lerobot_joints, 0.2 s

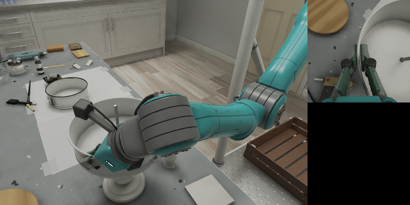R joints -12 47 70 -44 -95 -133, 1100 2 218, 38 -63 -68, -77 -62 14, 6. Camera 1157 343 574, -44 -71 -55, -85 52 0
{"j1.pos": -11.8, "j2.pos": 47.2, "j3.pos": 69.6, "j4.pos": -44.1, "j5.pos": -95.1, "j6.pos": -133.2, "grip.pos": 6}

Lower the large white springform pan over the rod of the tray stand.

{"j1.pos": -11.9, "j2.pos": 45.5, "j3.pos": 66.8, "j4.pos": -44.2, "j5.pos": -92.3, "j6.pos": -130.5, "grip.pos": 0}
